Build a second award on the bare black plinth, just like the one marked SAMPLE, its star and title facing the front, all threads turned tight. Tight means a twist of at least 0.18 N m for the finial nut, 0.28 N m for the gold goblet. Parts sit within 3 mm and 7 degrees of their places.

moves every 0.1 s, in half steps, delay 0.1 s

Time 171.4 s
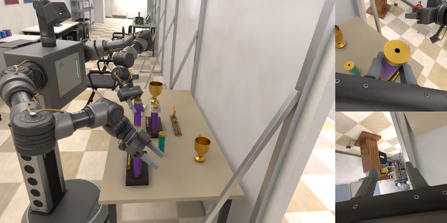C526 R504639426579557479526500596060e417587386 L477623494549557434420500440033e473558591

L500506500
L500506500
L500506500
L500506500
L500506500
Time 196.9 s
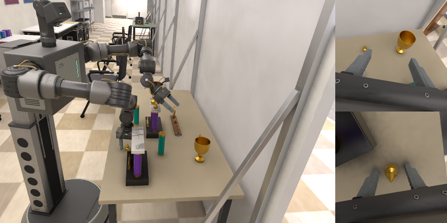C526 R459695518500600500400500509055e458591467 L524636538577557470464500407080e472575620

R500500500500500500494
R500500500500500500494
R500500500500500500494
R500500500500500500494
R500498500500500500494
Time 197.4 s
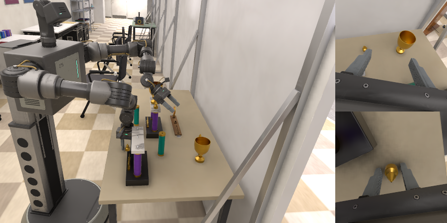C526 R460695518500600500400500509036e458591467 L524636538577557470464500407080e472575620

R500498500500500500494
R500500500500500500494
R500500498500500500494
R498500498500500500494
hold
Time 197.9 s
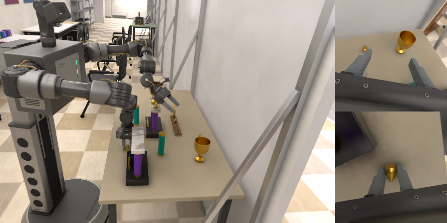C526 R460695518500600500400500509025e458591467 L524636538577557470464500407080e472575620

R500500500
R500490500500500500494
R500470500
R500444500500496500500
R500424500500492500500
